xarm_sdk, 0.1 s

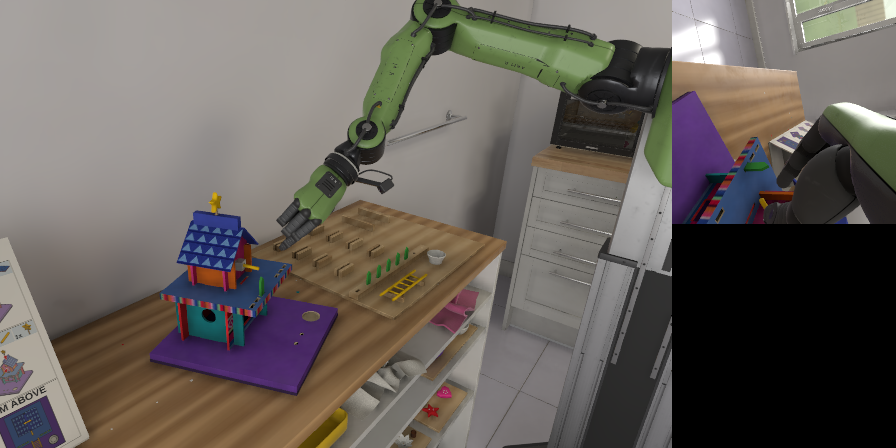R 540 -537 1079, 29 -55 -79, 91 42 4, 8, tips 15 30 125, 15 63 126, 7 44 74, -10 40 66. Base. Camera 1107 -17 1439, -74 -55 -39, -60 80 3
arm.set_servo_cartesian([540.0, -536.7, 1078.9, 177.1, 38.1, 112.7])
arm.set_gripper_position(75)
arm.move_thumb(15.2, 30.1, 124.7)
arm.move_index(15.1, 63.3, 125.9)
arm.move_middle(6.7, 43.8, 74.4)
arm.move_ring(-9.7, 40.2, 66.1)
base.move(0.0, 0.0, 0.0)

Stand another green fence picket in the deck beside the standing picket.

arm.set_servo_cartesian([537.2, -536.2, 1080.7, 176.9, 38.1, 112.7])
arm.set_gripper_position(77)
arm.move_thumb(15.2, 30.2, 124.7)
arm.move_index(14.9, 63.3, 125.8)
arm.move_middle(6.6, 43.8, 74.5)
arm.move_ring(-9.7, 40.2, 65.5)
base.move(-50.6, 0.0, 0.0)
